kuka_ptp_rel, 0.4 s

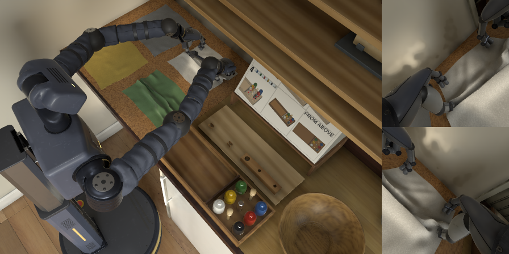R joints 80 -14 -84 22 -119 47 -153, 746 93 17, 6 2 -100, 95 29 7, 42, tips 15 19 124, 24 76 125, 6 76 126, -10 40 66, -21 39 59. L joints 68 39 -66 68 54 -55 27, 726 283 17, 7 0 -100, -100 6 -7, 44, tips 15 -17 125, 24 -76 125, 7 -76 125, -10 -40 66, -21 -39 59. Torso joints 700. Base. Camera 67 -691 1332, 27 42 -87, 84 -55 0

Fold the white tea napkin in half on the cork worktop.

R: PTP_REL {A1 0.00, A2 0.18, A3 -0.07, A4 0.38, A5 -0.11, A6 0.08, A7 0.26}
R: GRIP(40.7)
L: PTP_REL {A1 0.21, A2 -0.49, A3 0.06, A4 -1.02, A5 0.23, A6 0.18, A7 -0.61}
L: GRIP(38.4)
L: SET_thumb({thumb_x -0.2, thumb_y -0.9, thumb_z -0.7})
